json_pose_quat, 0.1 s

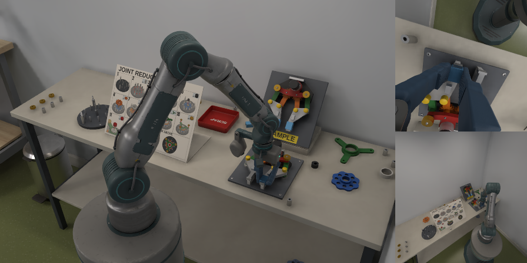R 438 -216 890, 0 0 -100, -18 98 0, 23. Base. Camera -506 -816 1911, 59 56 -59, 66 -75 -5
{"arm": {"position": [0.438, -0.216, 0.890], "rotation": [0.002, -0.090, 0.996, -0.002], "gripper": 0.023}, "base": [0.000, 0.000, 0.000]}

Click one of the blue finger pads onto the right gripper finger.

{"arm": {"position": [0.438, -0.215, 0.884], "rotation": [0.002, -0.090, 0.996, 0.000], "gripper": 0.000}}
